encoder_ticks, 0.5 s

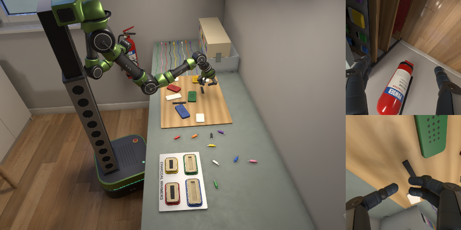R joints 1 25 87 -12 -79 -132, 675 -217 934, 8 29 -95, -72 68 14, 18, tips 0 -18 130, 12 17 131, -12 17 131. L joints 33 -23 128 -28 -111 -35, 282 428 865, 33 34 -88, -94 6 -33, 126, tips 0 75 145, 12 -74 147, -12 -74 147. Torso joints 651. Base. Camera 21 -1331 1813, 25 70 -67, 92 -38 -6
2063,2329,3034,1910,1154,541,18,0,-18,130,12,17,131,-12,17,131,2425,1788,3504,1726,790,1652,126,0,75,145,12,-74,147,-12,-74,147,651,0,0,2048

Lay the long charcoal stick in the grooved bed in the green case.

1972,2310,3022,1856,1229,292,18,0,-18,130,12,17,131,-12,16,131,2425,1788,3504,1726,790,1652,126,0,75,145,12,-74,147,-12,-74,147,651,0,0,2048
